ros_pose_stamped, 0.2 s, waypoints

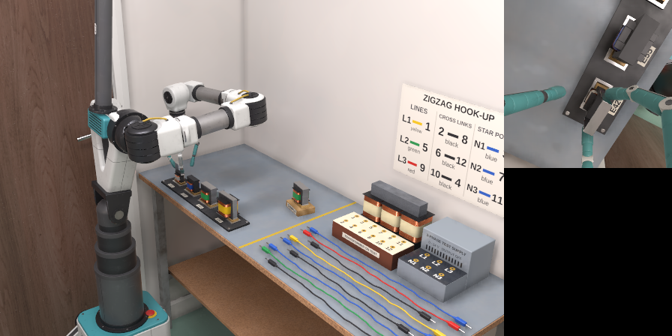R 349 128 875, 4 -1 -100, -100 1 -4, 56, tips 0 -39 199, 28 16 200, -29 16 200. Base. Camera -622 -1761 1837, 51 75 -42, 82 -57 0
pose: {position: {x: 0.3493, y: 0.1284, z: 0.8751}, orientation: {x: -0.704, y: 0.710, z: -0.017, w: 0.012}}
gripper: {position: 0.0564}
thumb: {thumb_x: 0.0000, thumb_y: -0.0393, thumb_z: 0.1994}
index: {index_x: 0.0279, index_y: 0.0156, index_z: 0.2001}
middle: {middle_x: -0.0286, middle_y: 0.0156, middle_z: 0.1998}
base: {forward: 0.0000, left: 0.0000, turn_left: 0.000}

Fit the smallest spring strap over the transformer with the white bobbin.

pose: {position: {x: 0.3485, y: 0.1287, z: 0.8643}, orientation: {x: -0.703, y: 0.711, z: -0.017, w: 0.012}}
gripper: {position: 0.0545}
thumb: {thumb_x: 0.0000, thumb_y: -0.0395, thumb_z: 0.1994}
index: {index_x: 0.0262, index_y: 0.0157, index_z: 0.1998}
middle: {middle_x: -0.0273, middle_y: 0.0159, middle_z: 0.1995}
